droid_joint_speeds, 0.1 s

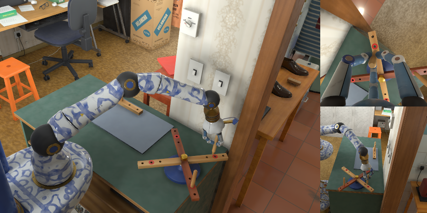R joints 17 60 -39 57 40 56 123, 623 -386 174, 23 -17 -96, -97 -10 -21, 10, tips 0 -13 146, 12 6 146, -12 6 146. Torso joints 580. Base. Camera -348 -728 1114, 65 44 -61, 61 -79 8

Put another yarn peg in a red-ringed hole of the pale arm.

[0.01, 0.00, 0.01, 0.03, 0.01, -0.03, -0.02, 1.00, 0.000, 0.000, 0.000, 0.000, 0.000, 0.000, 0.000, 0.000, 0.000, 0.000, 0.000, 0.000, 0.00]
